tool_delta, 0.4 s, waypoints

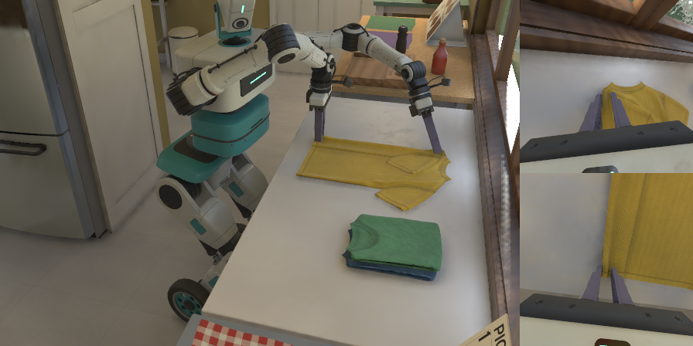R 176 815 1527, 0 100 0, -30 0 -95, 22. L 540 816 1416, 27 83 -49, -27 -42 -86, 22. Base. Camera 1601, -2 53 85, 100 3 0

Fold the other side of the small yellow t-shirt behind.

R500509455500500500505 L509527458507500505504 B500500500
